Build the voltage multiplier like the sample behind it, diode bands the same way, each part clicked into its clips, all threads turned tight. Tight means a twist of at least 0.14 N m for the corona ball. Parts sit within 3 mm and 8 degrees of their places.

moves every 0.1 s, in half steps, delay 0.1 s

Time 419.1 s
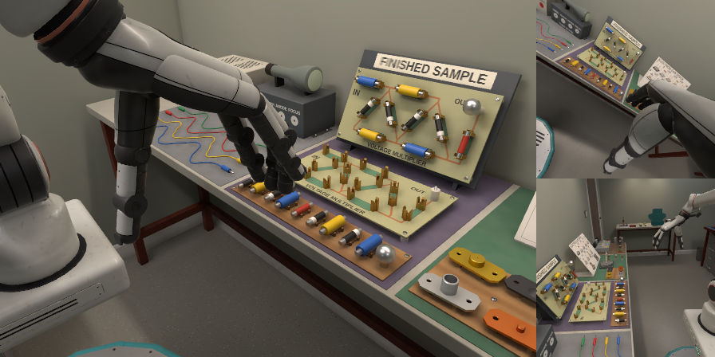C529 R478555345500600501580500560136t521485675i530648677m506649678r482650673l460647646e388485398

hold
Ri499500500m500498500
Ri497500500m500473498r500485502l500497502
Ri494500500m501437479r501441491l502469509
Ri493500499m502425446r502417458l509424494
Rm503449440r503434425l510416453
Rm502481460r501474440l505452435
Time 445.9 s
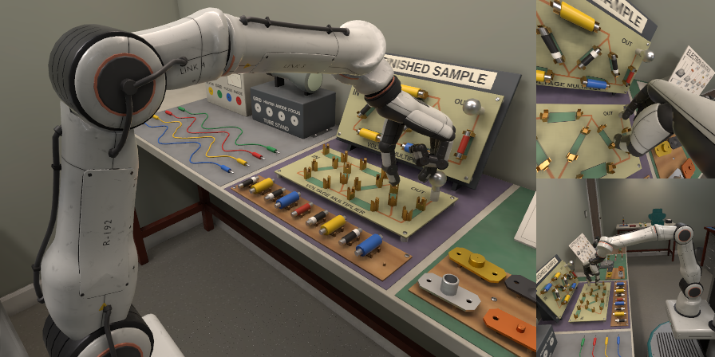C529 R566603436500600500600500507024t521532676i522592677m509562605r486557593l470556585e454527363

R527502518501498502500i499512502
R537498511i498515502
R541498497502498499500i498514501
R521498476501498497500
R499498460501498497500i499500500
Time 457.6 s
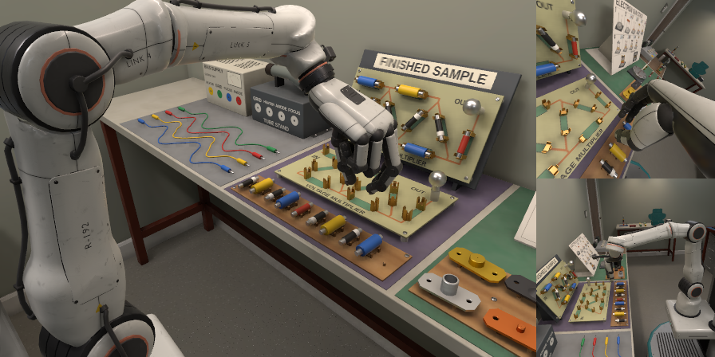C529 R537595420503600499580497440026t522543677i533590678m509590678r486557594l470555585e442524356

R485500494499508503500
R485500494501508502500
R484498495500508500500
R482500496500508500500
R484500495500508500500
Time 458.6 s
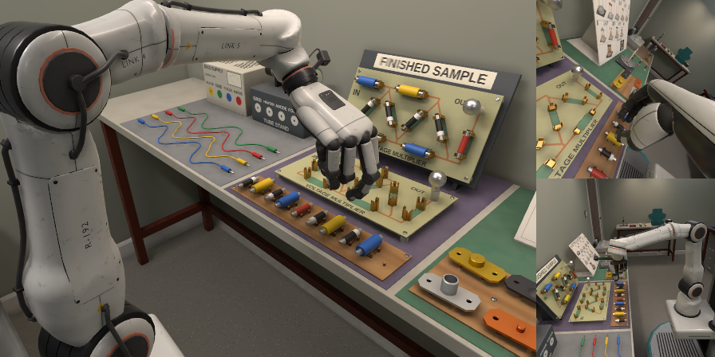C529 R528598417503600498568496427026t522543677i533590678m509590678r486557594l470555585e441524355

R484542495500508500500
R485540494500508500500
R490530495500506500500
R493518498499504503500
R496508499
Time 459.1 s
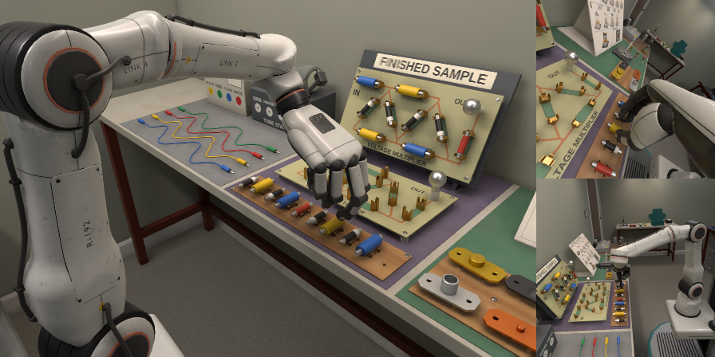C529 R525607416503600497564496423026t522543677i533590678m509590678r486557594l470555585e441524356

hold
R499500498
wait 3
R499504496
R496512495
R496518493
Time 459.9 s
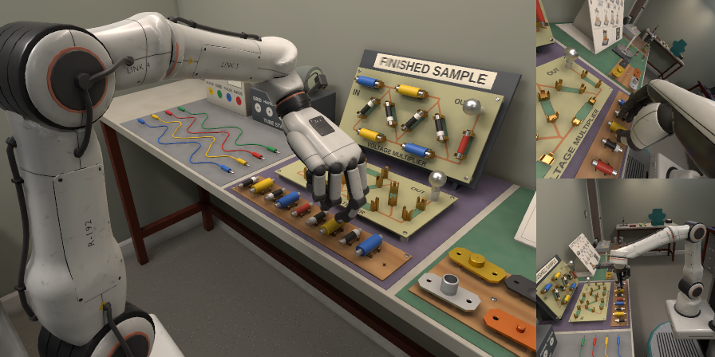C529 R524608416502600497564496423026t522543677i533590678m509590678r486557594l470555585e441524357

R496522495
R499520496
R499518498
R499512498
R500506500
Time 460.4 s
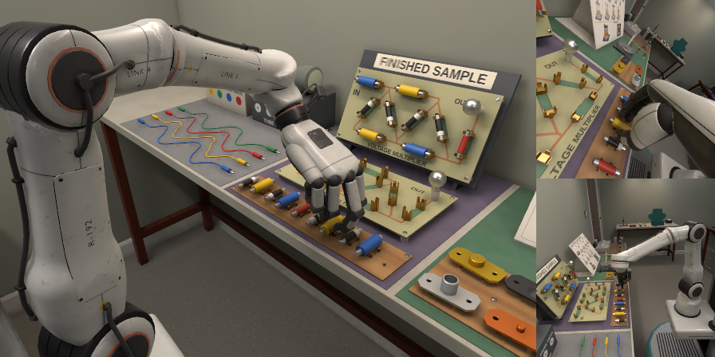C529 R524614415502600497563496423026t522543677i533590678m509590678r486557594l470555585e441524357

R499502498
R499500498
hold
hold
Rt500506499i500496500m500496500
hold
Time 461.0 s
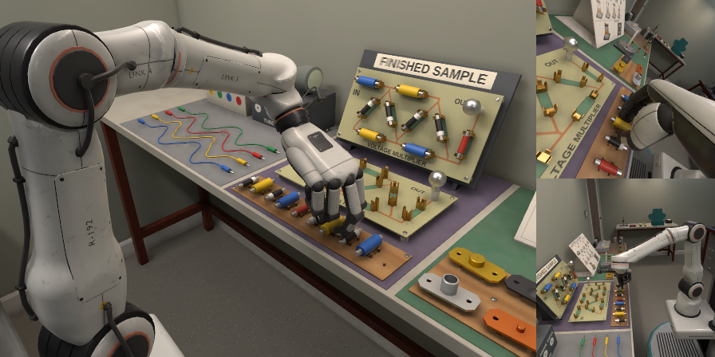C529 R524615415502600497564496423024t522544677i534590678m509589678r486557594l470555585e442524357

Rt500505500i500496500m500496500
Rt500498500i500496500m500500501
Rt500504499i500498500m500497499
Rt501517495i499494498m500492497r500501497l500501497
Rt503528490i498489495m499487494r500500496l501500496
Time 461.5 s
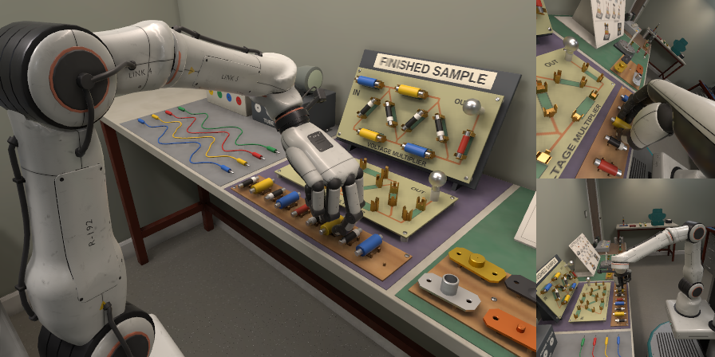C529 R524615415502600497564496423017t522548676i534586678m509587678r486557593l470556584e442524357

Rt503528490i498487495m499486494r500500496l501501496
R500498500t503527490i497485495m499484493r500500496l501501496
R499494498r500500496
R499486498r500501496l500501497
R498478501i498485495r500501496l500501497
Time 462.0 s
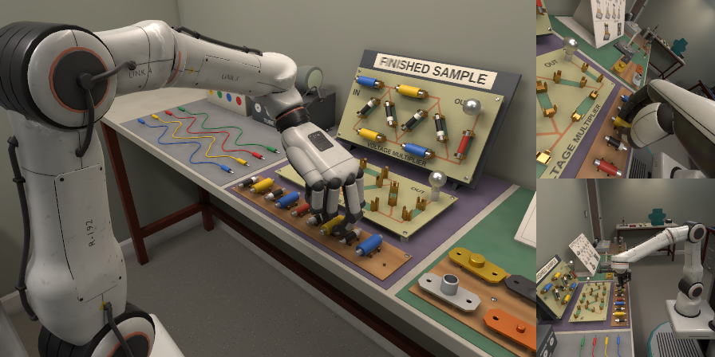C529 R524614415502600497564496423015t522550676i533586678m509586678r486557586l470557578e442524357

R499468503502496499500
R500458506500492500500r499501496l500501497
R499456517500480500500
R498464530500466500500
R497472541500456500500r500502498l500501498
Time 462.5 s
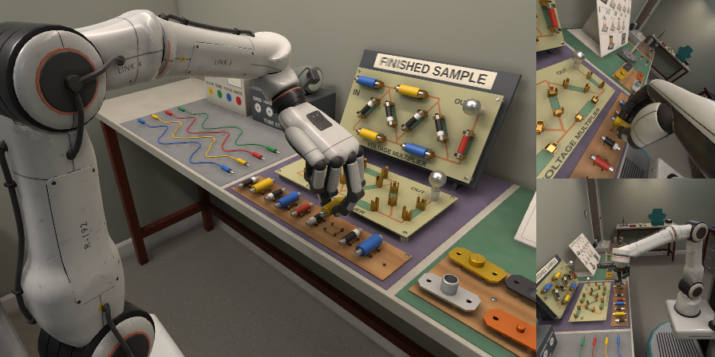C529 R524605419502600498572497431015t522550676i533586678m509586678r486559581l469559574e440524355

R498480549503448501500
R496488552503442501500
R494494553503440501500
R495498554503440501500
R496500552504442501500
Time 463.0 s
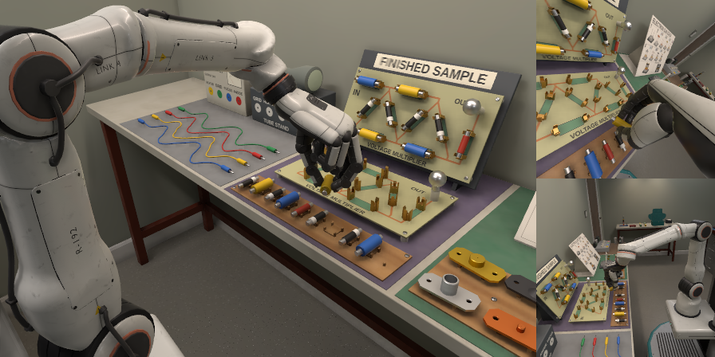C529 R522601434501600498598498481015t522550676i533586678m509586678r486560579l469560572e436523349

R497500554504442501500
R497496554504442501500
R497500554503442501500
R496506552503442501500
R498510549504446501500
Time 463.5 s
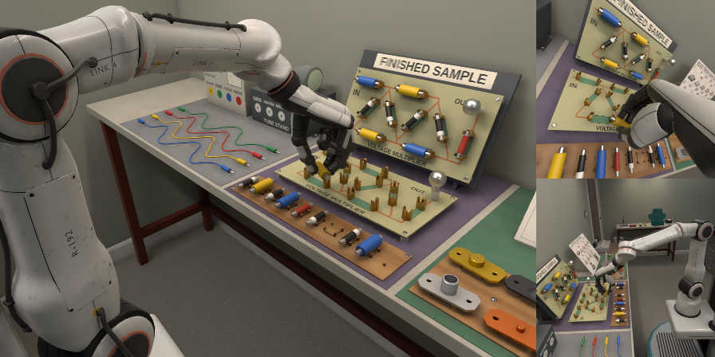C529 R521602448500600498595500530015t522550676i533586678m509586678r486560579l469560572e435523348

R498514545504450501500
R499514534504462501500
R501510521504476501500
R501502510504488501500
R501502502
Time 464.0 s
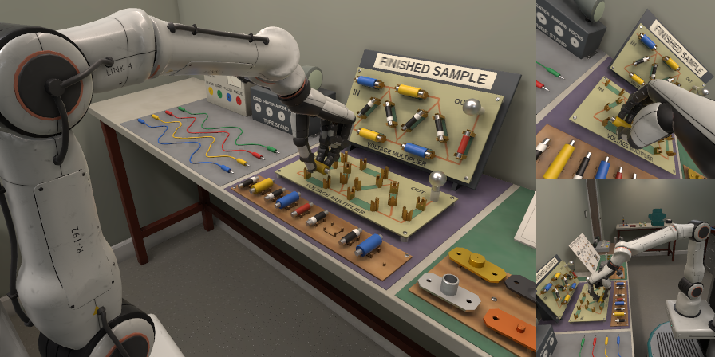C529 R521605458500600499578500563015t522550676i533586678m509586678r486560579l469560572e438523351

hold
hold
hold
hold
R494506500495498497500
R492512501491496492500
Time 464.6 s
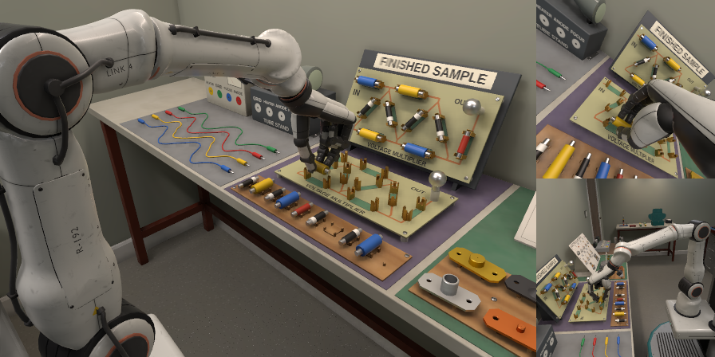C529 R521605458500600500578500563015t522550676i533586678m509586678r486560579l469560572e438523351

R494516500490496491500
R497516499491498492500
R498514501
R496510501500500500500
R496512501503500503500
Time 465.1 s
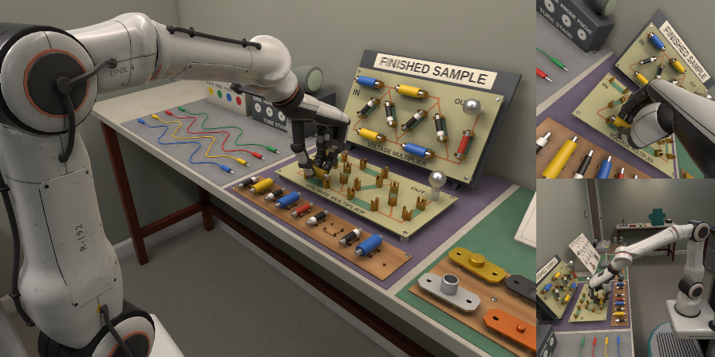C529 R520609458506600493576500565015t522550676i533586678m509586678r486560579l469560572e438524353

R497516499506500506500
R497524497509500508500
R499528496510500509500
R499526498
hold
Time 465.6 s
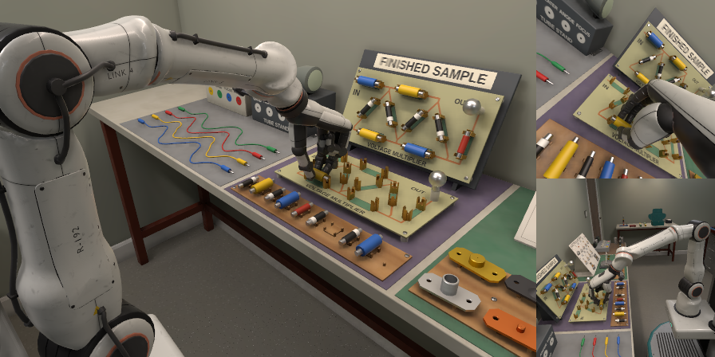C529 R520611458502600500576499565015t521550676i533586678m509585678r486560579l469560572e438523352

R496518499
hold
Rt502521493i499489497m499489496
R496510499t501507498i500496499m500496499
R496502499t500499500i500501500m500501500
R496498499t500499500
R496492499501502502500t500498500i500502500m500501500
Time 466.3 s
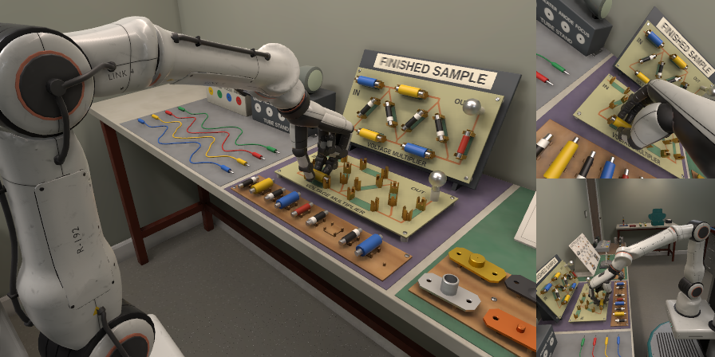C529 R520611458501600500576499565017t521549676i534587678m509587678r486560579l469560572e438524351

R494478500501506502500t500498500i500502500m500502500
R489466499500514500500t500498500m500502499
R480466498500526500500t500498500r500499501l500499501
R472474497500538500500t500497500m500501500r500500505l501498505
R465478497500550500500r500498505l500498504
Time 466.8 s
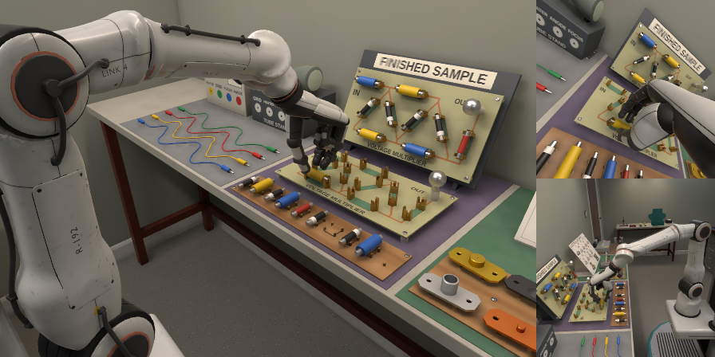C529 R516605458500600501585500552023t521545676i533590678m509590677r486559580l469559573e436523350

R463484498499556498500r500498510l501498507
R461492498499560498500t501499501i500501500r500498507l500500505
R461500496497560499500r500499506l500501504
R461500496498558501500r500500503l500500502
R460502499498560501500r500500503l500499502
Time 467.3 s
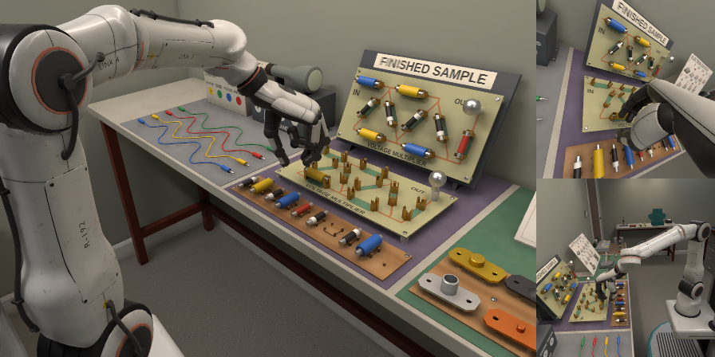C529 R506602457502600501600498500026t521543677i533590678m509590678r486557592l469558581e438524356

R461502498496560501500
R461504496496560501500l501499501
R461508496496558501500l501499501
R461516496496558501500l501499501
R465524497496552501500l501499501
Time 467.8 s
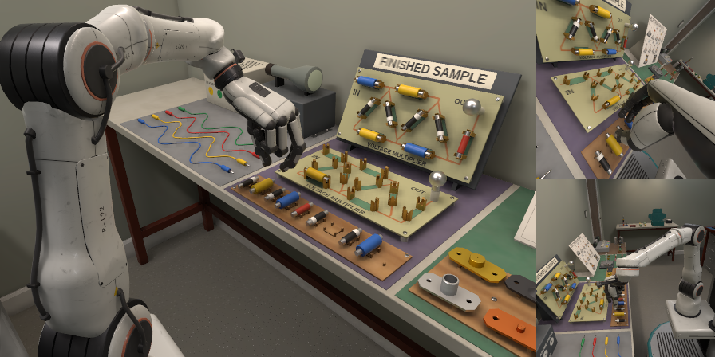C529 R495603457504600499584497446027t521543677i533590678m509590678r486557594l470556584e440527372

R470526498499544503500
R480520498499532503500
R489512497499520503500
R495506497499510503500
hold
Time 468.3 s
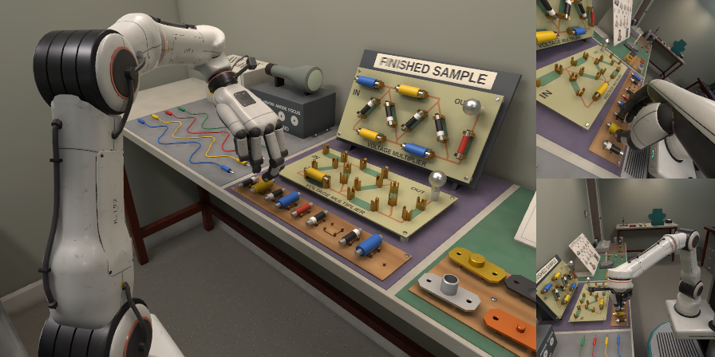C529 R489608456503600498563496423027t521543677i533590678m509590678r486557594l470555584e442530380

hold
hold
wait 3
R501500496
hold
hold
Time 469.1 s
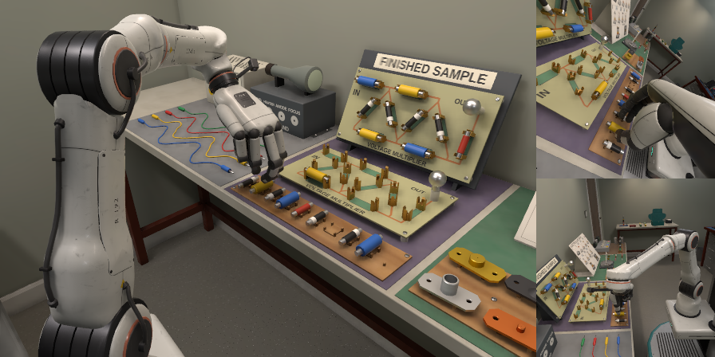C529 R490608456502600497563496423027t521543677i533590678m509590678r486557594l470555584e442530380

hold
R497504497
R495512497
R496518495
R496522495
R497520497
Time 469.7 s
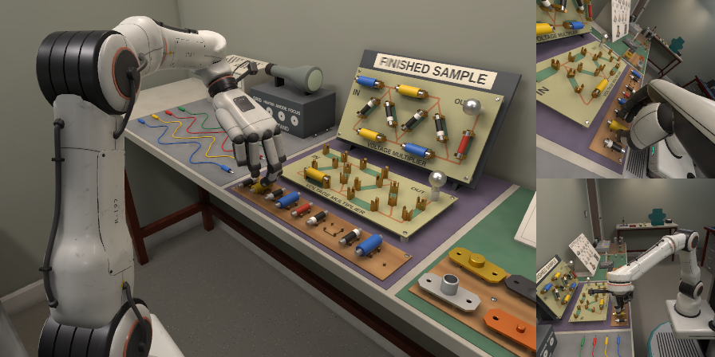C529 R489611456502600497563496423027t521543677i533590678m509590678r486557594l470555584e442530380

R499516498
R501510497
R499506498
R499502498
hold
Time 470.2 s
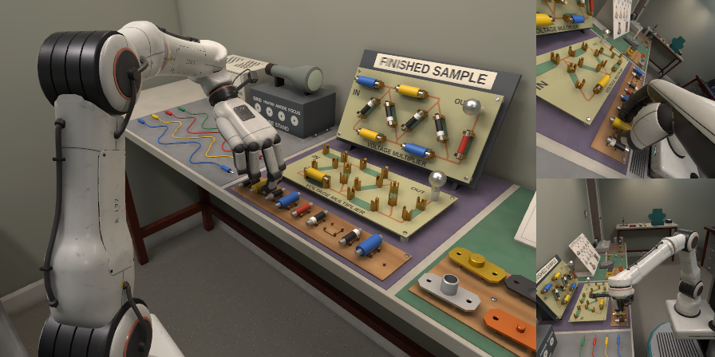C529 R489615456502600497563496423027t521543677i533590678m509590678r486557594l470555584e442530381

hold
Rt500504500i500497500m500498500
Rt500506500i500495500m500495500
Rt500506500i500495500
Rt500506500i500495500m500495500
Rt500507498i500497499m500498499r500500499
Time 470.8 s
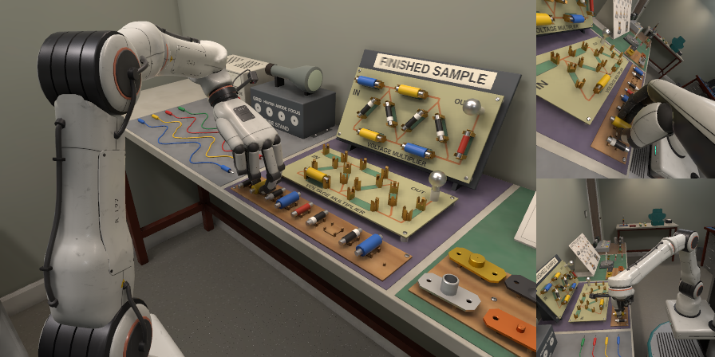C529 R489615456502600497563496423019t522547677i534587678m509587678r486557594l470555584e442530381

Rt501518494i499492497m500493496r500500496l500501497
Rt503529489i498487495m499487494l501500496
Rt503530488i497485494m499485493r500500496l501501496
Ri497484494m499484493r500500496l501501496
R501494497r499500496
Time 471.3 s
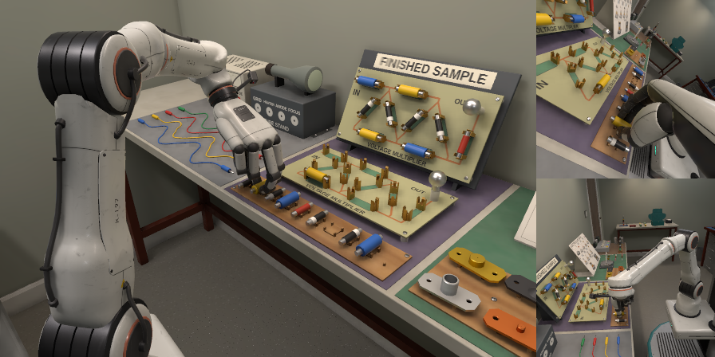C529 R489615456502600497563496423015t521550676i534586678m509587678r486557590l471556580e442530381

R499490498r499501496l500501497
R499482498r500501496l500501497
R501474497500498500500
R510464499500492500500r500501496l500501497
R520456502497486499500
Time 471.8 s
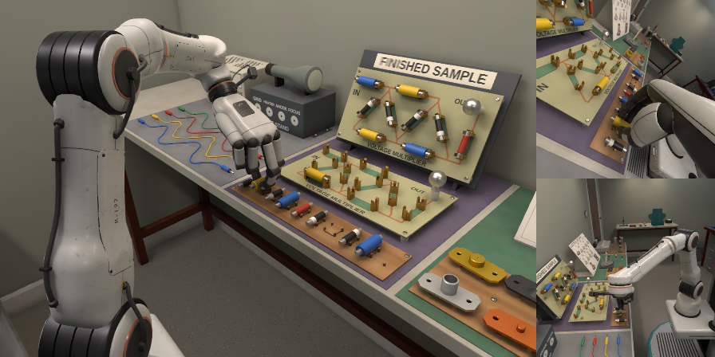C529 R489611456502600497564496424015t521550676i534586678m509586678r486558583l470558575e441530379

R537458504497474497500
R554468505496462495500t504529489r499502498l500501499
R571476506496450493500
R578482507495444491500
R583490508496442489500r500502499
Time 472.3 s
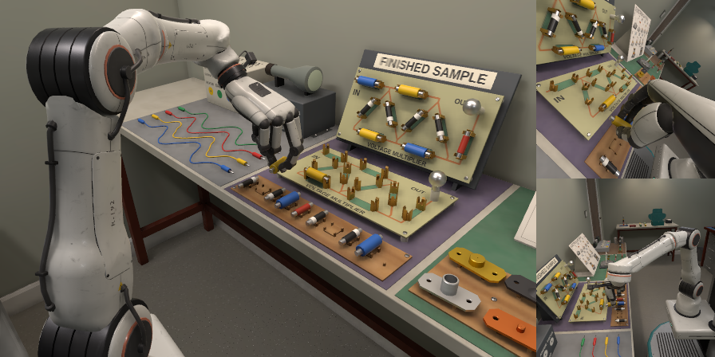C529 R501602457506600495583492445015t522550676i534586678m509586678r486559580l469559573e442528375

R581496509500440487500
R581500509503440489500
R582498506503440489500
R582498506503442489500
R580498505504442488500
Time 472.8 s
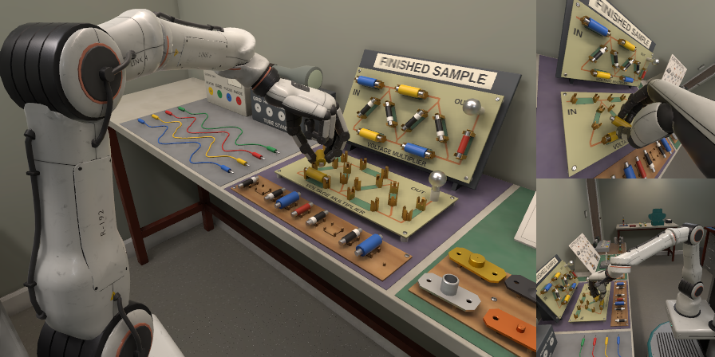C529 R527601461517599499598483504015t522550676i534586678m509586678r486561579l469559572e442525362

R580504505507442489500
R577508504509446489500
R566512501508454491500
R549512501508464493500
R542510501508470493500
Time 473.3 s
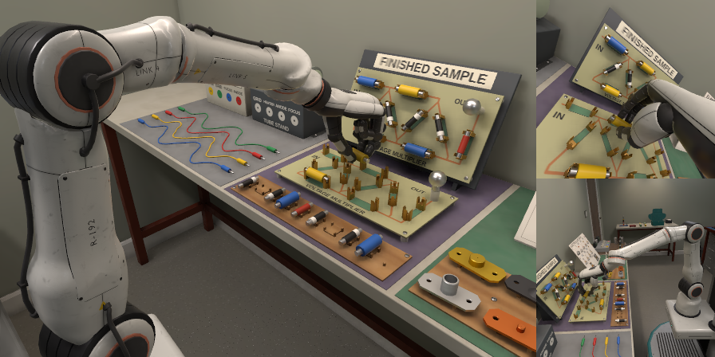C529 R547604464522597512584476549015t522550676i534586678m509586678r486561579l469559572e444525358

R536506501506478494500
R527502499505484496500
R514502497
hold
hold
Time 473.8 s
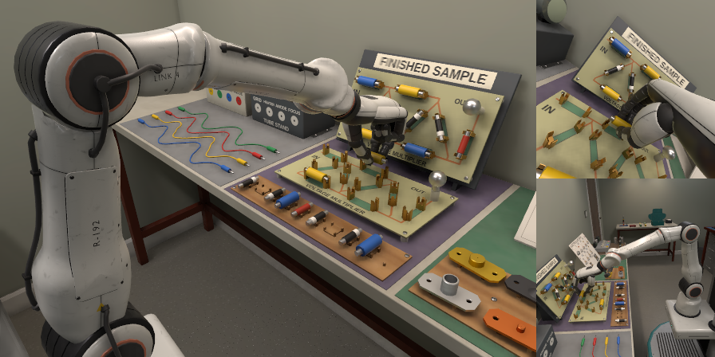C529 R554605465522596518574472561015t522550676i534586678m509586678r486561579l469559572e447525359

R499498498501500497500
hold
hold
hold
hold
hold
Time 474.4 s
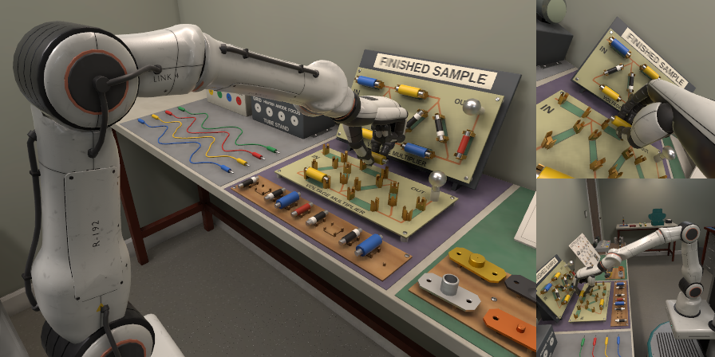C529 R554606465523595519574470560015t522550676i534586678m509586678r486561579l469559572e447525359

R497498499
hold
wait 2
R497506499495500497500
R496512499492500494500
R496516501491502492500
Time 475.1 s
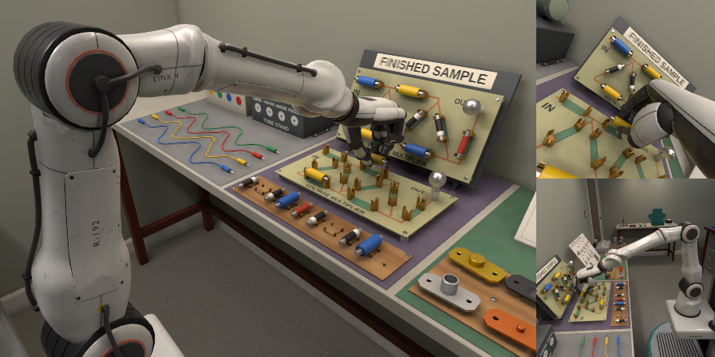C529 R553607465525596516573471561015t522550676i534586678m509586678r486561579l469559572e447525360

R497514499492504494500
R498512501
R496510501500498500500
R496514501503498501500
R496518501506498504500
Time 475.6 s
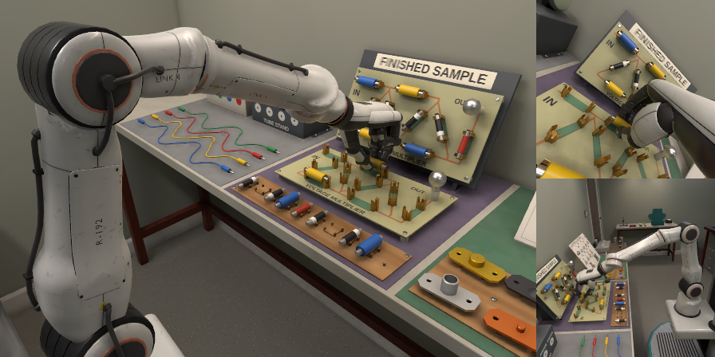C529 R554609465528595513573470561015t521550676i534586678m509586678r486561579l469559572e448525361

R496526499507496508500
R497530499507496508500
R497530499504496507500
hold
hold
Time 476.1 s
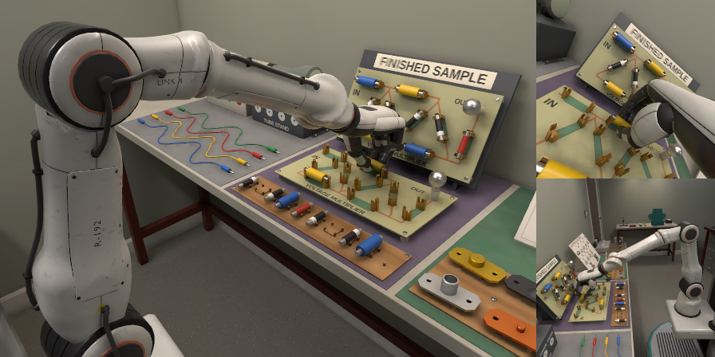C529 R554611465523595521573469561015t521551676i534587678m509586678r486561579l469559572e448525360

R495522504496500501500
hold
hold
R494526502
R496530501
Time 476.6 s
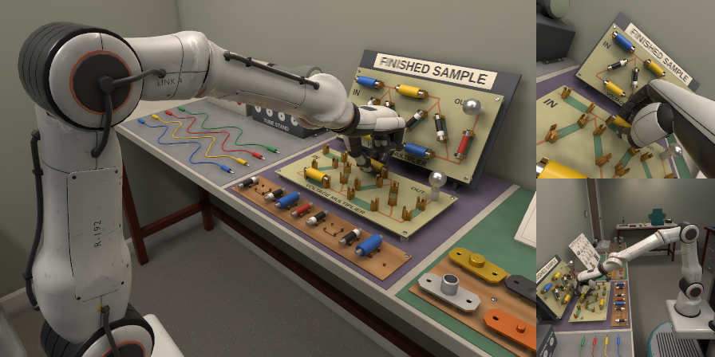C529 R554611465523595520573469560015t521551676i534587678m509586678r486561579l469559572e448525360

hold
hold
R497524499
R499518498
R503516495
R504518492
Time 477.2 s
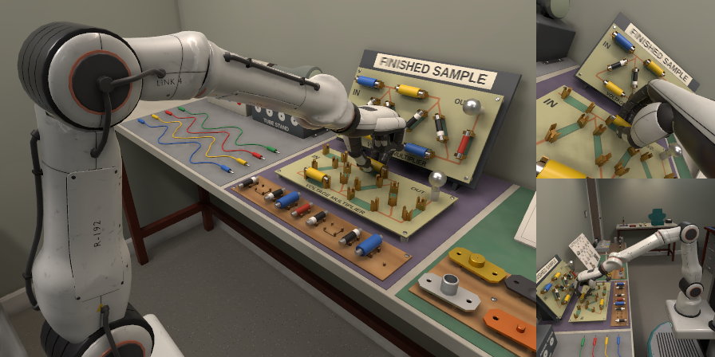C529 R554611465523595520573469561015t522551676i534587678m509586678r486561579l469559572e448525360

R504524492
R501528496
R497524499
R493512504
R492510507
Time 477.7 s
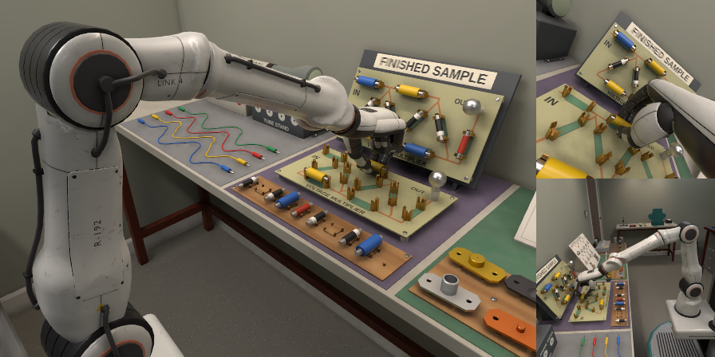C529 R554611465523595520573469561015t522551676i534587678m509587677r486561579l469559572e448525360

R489512510
R491518510
R492524507
R494524502
R497524499
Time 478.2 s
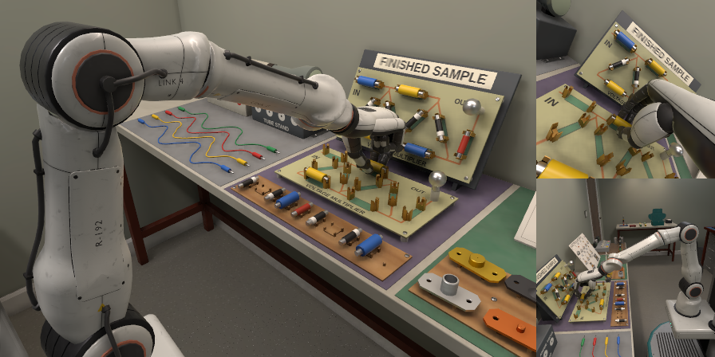C529 R553611465524595519573469561015t521551676i534587678m509587677r486561579l469559572e448525360

R497524499
hold
hold
R496512501t503522492i498487496m499488495
R496502501t501508498i499496499m500496499
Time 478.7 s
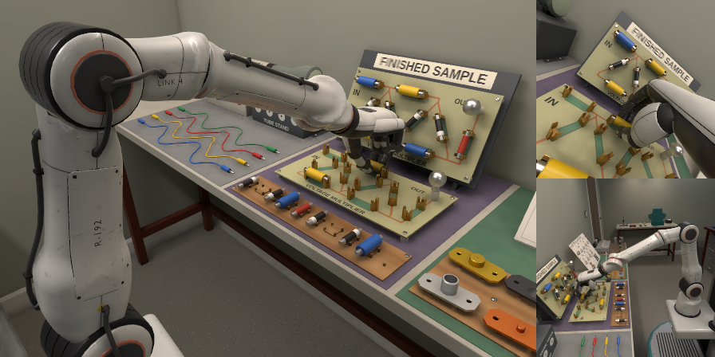C529 R553611465524595519573469561015t521551676i534587678m509587678r486561579l469559572e448525360

R496496501t500499500i500501500m500501500
R496492499t500499500i500501500
R489480497501504502500t500499500i500501500m500501500
R481468494499512503500t500498500i500502500m500502500
R473468488497522503500t500497500r500500501l500500501
